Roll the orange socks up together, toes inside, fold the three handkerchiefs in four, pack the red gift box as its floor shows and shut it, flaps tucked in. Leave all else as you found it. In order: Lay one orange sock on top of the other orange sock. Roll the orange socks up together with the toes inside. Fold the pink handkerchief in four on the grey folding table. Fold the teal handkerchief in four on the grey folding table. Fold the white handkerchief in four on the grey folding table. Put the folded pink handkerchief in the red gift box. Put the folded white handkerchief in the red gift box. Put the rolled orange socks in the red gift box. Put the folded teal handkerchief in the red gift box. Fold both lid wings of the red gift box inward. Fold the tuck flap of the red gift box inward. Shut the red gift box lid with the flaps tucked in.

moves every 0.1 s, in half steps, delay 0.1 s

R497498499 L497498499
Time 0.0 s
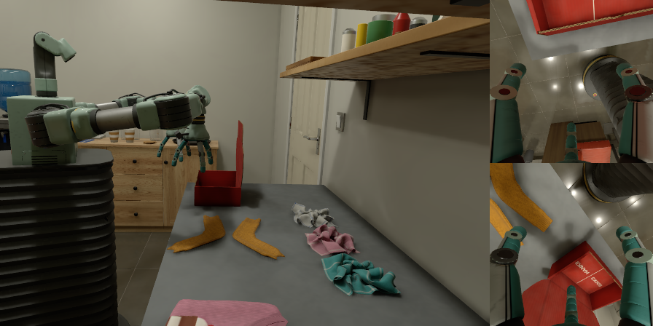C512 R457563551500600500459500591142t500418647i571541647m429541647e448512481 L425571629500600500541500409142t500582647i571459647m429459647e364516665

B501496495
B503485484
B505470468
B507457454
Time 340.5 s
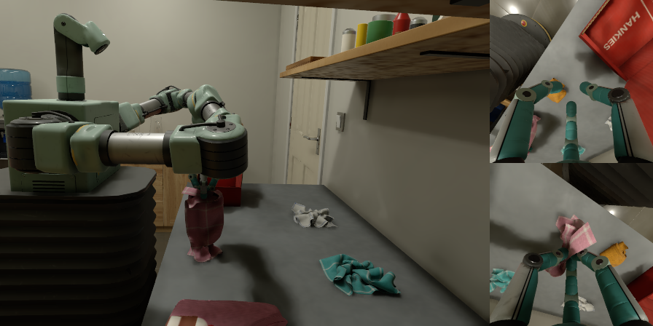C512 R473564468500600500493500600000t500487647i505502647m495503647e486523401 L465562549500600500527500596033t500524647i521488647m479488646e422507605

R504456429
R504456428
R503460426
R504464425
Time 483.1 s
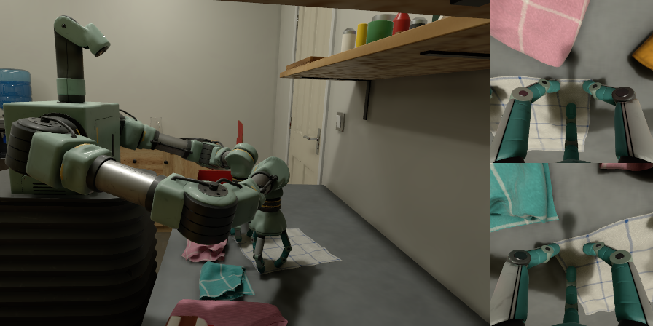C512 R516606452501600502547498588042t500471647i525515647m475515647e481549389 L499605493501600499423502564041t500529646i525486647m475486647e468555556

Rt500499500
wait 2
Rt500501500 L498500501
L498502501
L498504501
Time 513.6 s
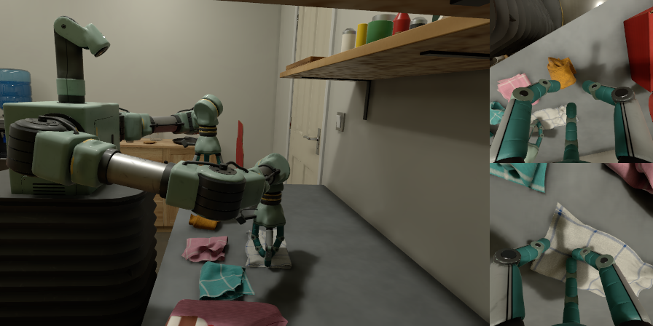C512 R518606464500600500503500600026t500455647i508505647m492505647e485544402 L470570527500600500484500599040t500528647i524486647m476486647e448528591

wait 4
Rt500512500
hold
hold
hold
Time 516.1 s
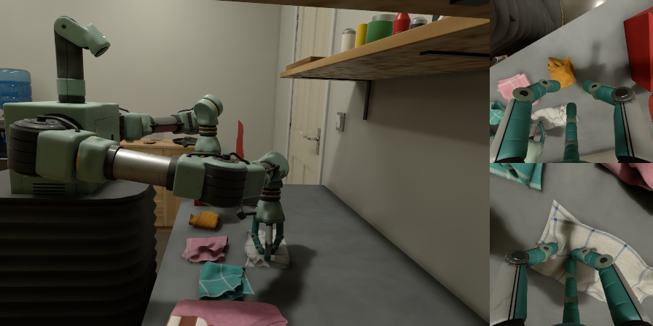C512 R518606467499599490503510599017t500468647i508504646m492504646e486541410 L470570527500600500484500599040t500528647i524486647m476486647e448528591

Rt500485501
Rt500485500
Rt500485499
Rt500485499
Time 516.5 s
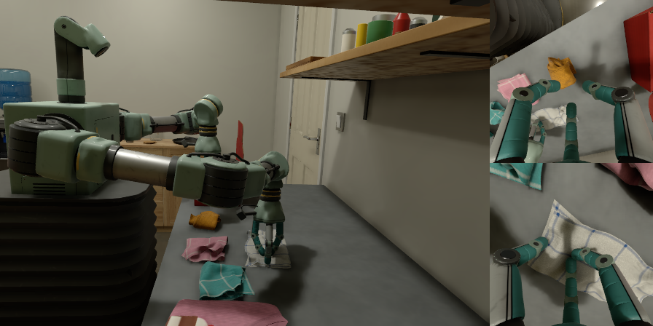C512 R518606467499599490503510599031t500448648i508504646m492504646e486541410 L470570527500600500484500599040t500528647i524486647m476486647e448528591

Rt500489499
Rt500492499
Rt500494500
hold
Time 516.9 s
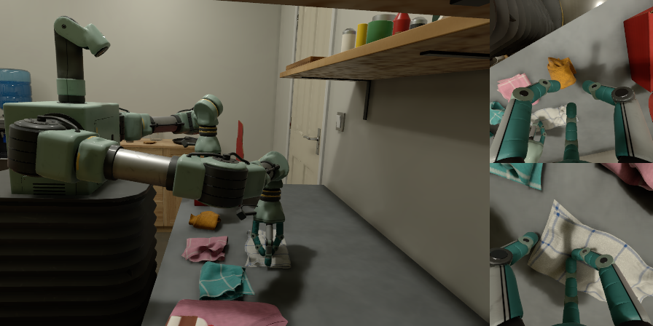C512 R518606467499599490503510599040t500434646i508504646m492504646e486541410 L470570527500600500484500599040t500528647i524486647m476486647e448528591

Rt500496500
Rt500496500
Rt500496500
Rt500496500
hold
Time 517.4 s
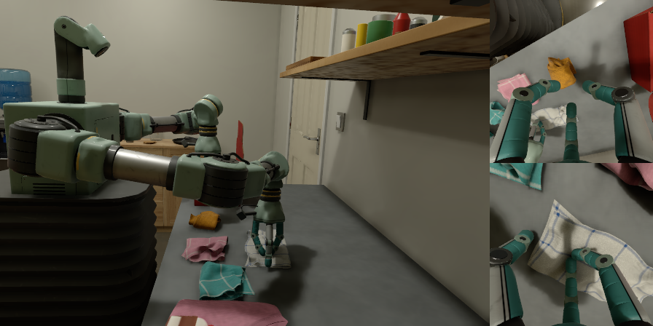C512 R518606467499599490503510599044t500428647i508504646m492504647e486541410 L470570527500600500484500599040t500528647i524486647m476486647e448528591

hold
R499498498504500500500
R499498498508500498500
R499498498513500499500
R496498497514500498500
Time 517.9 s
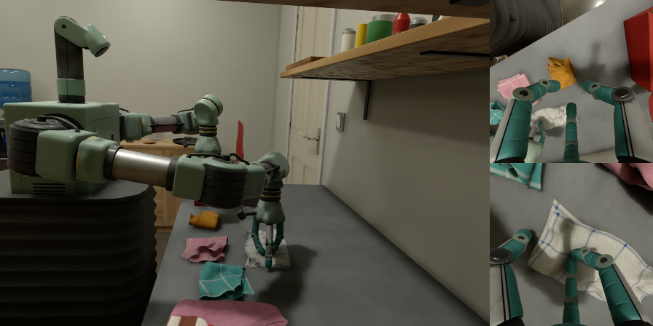C512 R518606467499600491503509600046t500425647i508504646m492504647e486542409 L470570527500600500484500599040t500528647i524486647m476486647e448528591

R496500497515500499500
R496500497515500499500
hold
hold
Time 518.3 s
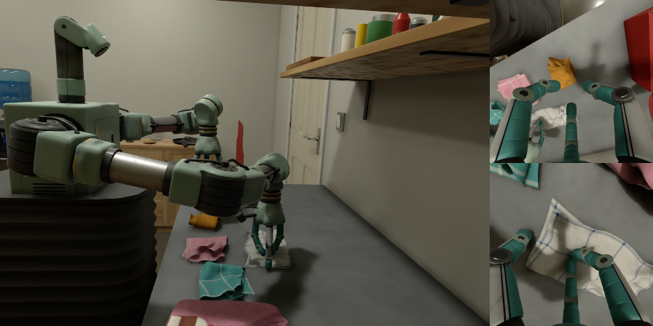C512 R518606467500600499503501600046t500425647i508504646m492504647e485544405 L470570527500600500484500599040t500528647i524486647m476486647e448528591

hold
hold
Rt500510501
hold
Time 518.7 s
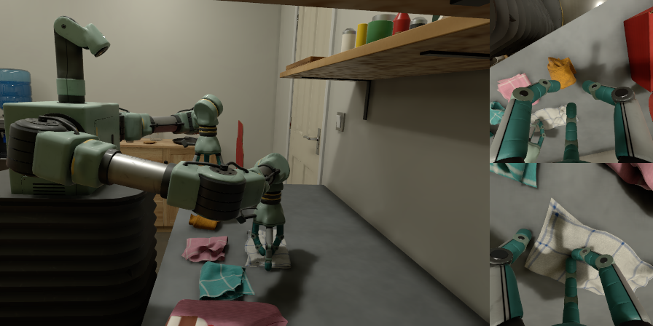C512 R518606467500600501503499600046t500425647i508504646m492504646e485545403 L470570527500600500484500599040t500528647i524486647m476486647e448528591

Rt500509500
Rt500508499
Rt500507499
hold
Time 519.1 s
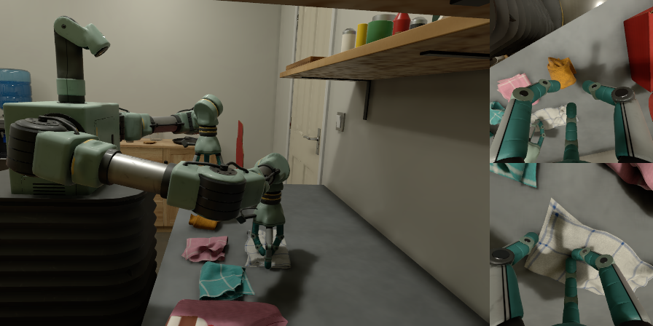C512 R518606467500600501503499600039t500436647i508504646m492504646e485545403 L470570527500600500484500599040t500528647i524486647m476486647e448528591

hold
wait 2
Rt500513500
hold
hold
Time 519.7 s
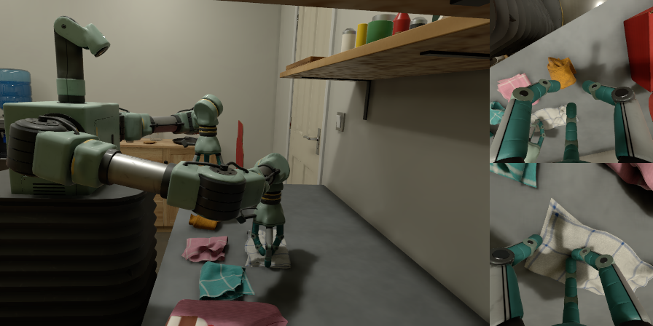C512 R518606467500600501503499600035t500442646i508504646m492504646e485545403 L470570527500600500484500599040t500528647i524486647m476486647e448528591

hold
hold
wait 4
Rt500511500
hold
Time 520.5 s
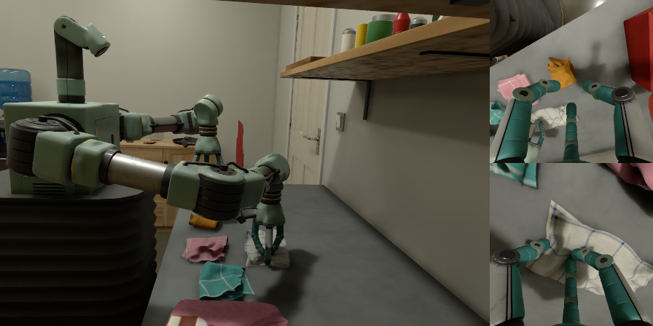C512 R518606467500600501503499600026t500455647i508504646m492504646e485545403 L470570527500600500484500599040t500528647i524486647m476486647e448528591

Rt500509500
hold
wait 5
Rt500508501
hold
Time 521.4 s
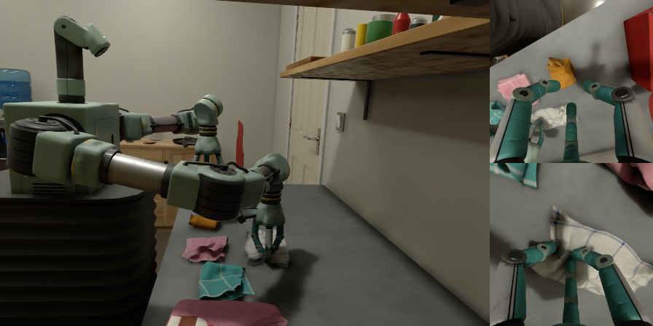C512 R518606467500600501503499600020t500465647i508504646m492504647e485545403 L470570527500600500484500599040t500528647i524486647m476486647e448528591

Rt500509500
Rt500510499
hold
hold
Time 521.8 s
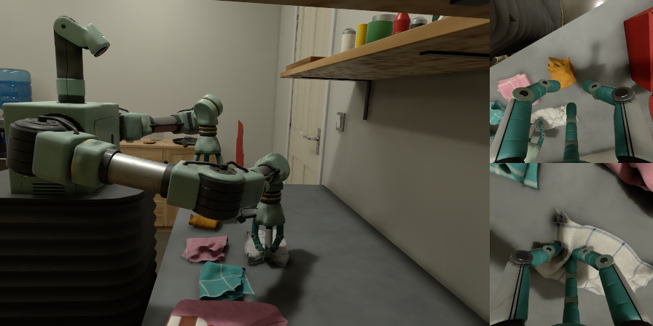C512 R518606467500600501503499600014t500473647i508505647m491505647e485545403 L470570527500600500484500599040t500528647i524486647m476486647e448528591

hold
hold
hold
Rt500506500i495498500m504498500
hold
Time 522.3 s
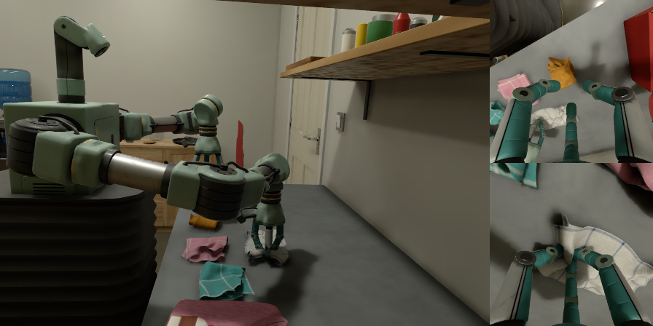C512 R518606467500600501503499600011t500478647i508505647m492504646e485545403 L470570527500600500484500599040t500528647i524486647m476486647e448528591

Rt500507499i495497500m504498500
R499500498t500507499i494497499m505497499
Rt500507499i494497499m506497499
Rt500506500i497499499
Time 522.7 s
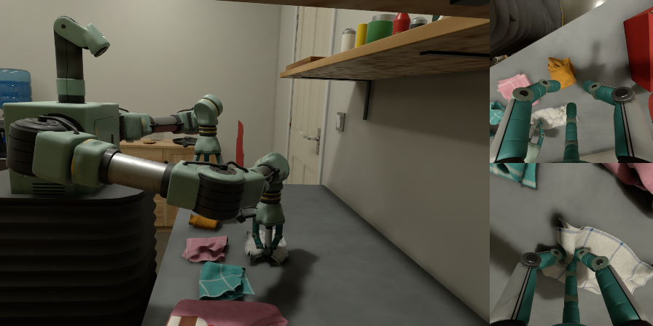C512 R518606467500600501503499600003t500484647i505503648m494503648e485545403 L470570527500600500484500599040t500528647i524486647m476486647e448528591

Rt500504498i494497497m506497497
Rt500511494i485492491m514492491
R499500498t500517491i477487485m521488485
Rt500519490i474486481m524486482
